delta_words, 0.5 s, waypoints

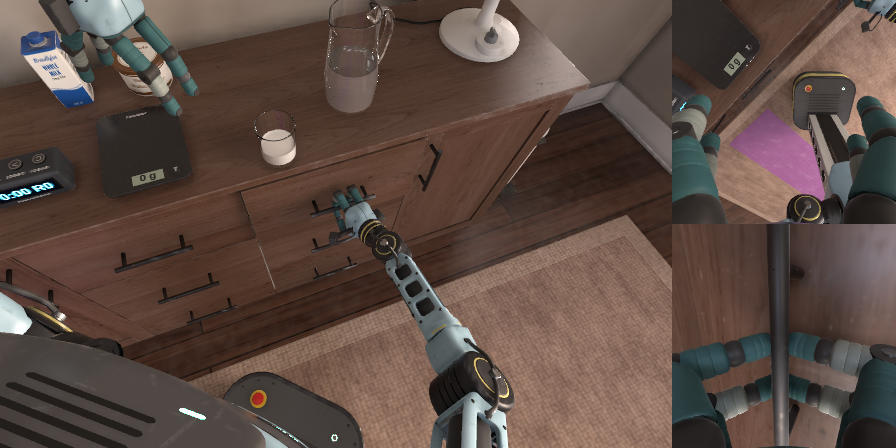R 28 789 490, -49 37 79, -14 -93 35, 5, tips 19 -13 108, 19 8 108, -19 4 108, -19 -7 109. L -241 336 383, 0 100 -1, 91 0 -41, 112, tips 19 66 131, 19 -66 131, -19 -66 131, -19 66 131. Camera 1459, 2 88 47, 100 -3 0

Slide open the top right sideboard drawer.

R right 50 near 131 tipaway 0 close 5t500508494i500487489m500490490r500512488 L right 1 up 1 near 3 tipaway 0
